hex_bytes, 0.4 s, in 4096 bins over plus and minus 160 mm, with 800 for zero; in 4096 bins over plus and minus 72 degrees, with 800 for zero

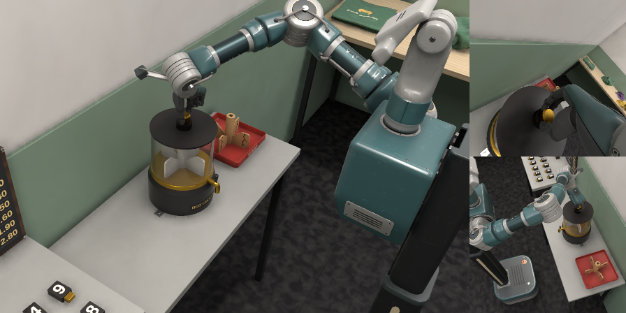R -63 764 1078, 1 100 0, 13 0 99, 21, tips 13 29 124, 25 62 125, 5 68 126, -10 43 56, -22 42 51. Base. Camera 1054, 6 64 77, 99 -10 0

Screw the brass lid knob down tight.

80A803805805801A86F5E8078097F180180E8028037F27F7800800800800800800800800800
